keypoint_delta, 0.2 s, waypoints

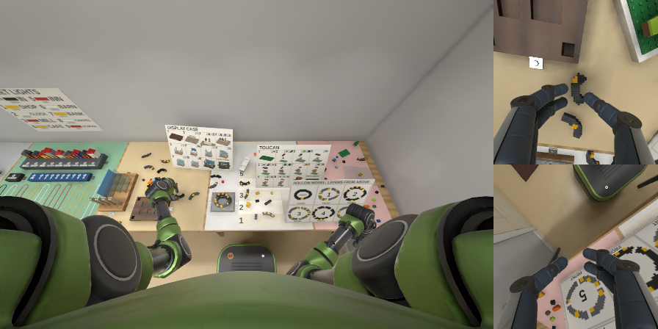R 500 874 122, 0 100 0, -84 0 54, 23, tips 0 -21 146, 12 19 147, -12 19 147. L -432 960 361, 0 100 -2, -6 2 100, 23, tips 0 21 146, 12 -20 146, -12 -19 147. Base. Head 0 59. Camera 1006, 0 86 51, 100 0 0

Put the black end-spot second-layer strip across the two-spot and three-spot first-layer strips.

R500500500504500498496500503t500500500i500500500m500500501 L500521499500500495500500504t500500500i500500500m500500500 B500500500
